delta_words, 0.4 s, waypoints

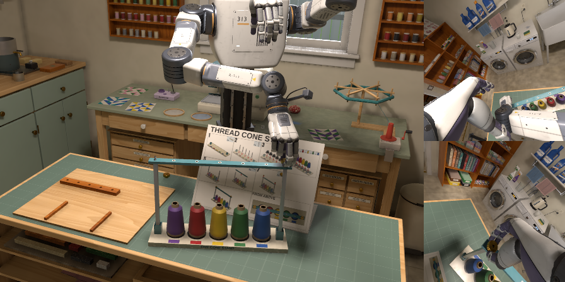R 226 548 1118, 0 100 0, 21 0 -98, 19, tips 14 29 124, 24 63 125, 6 63 125, -10 40 59, -21 40 53. L 134 205 1212, 0 100 0, -16 0 99, 96, tips 15 12 123, 21 -106 124, 4 -106 125, -13 -107 122, -28 -104 102. Base. Camera 840, 1 40 92, 100 -2 0

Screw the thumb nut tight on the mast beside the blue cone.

R right 1 near 2 cw 51 close 15t502516495i499492497m500494497r500501499l500500499 L right 1 B500500500
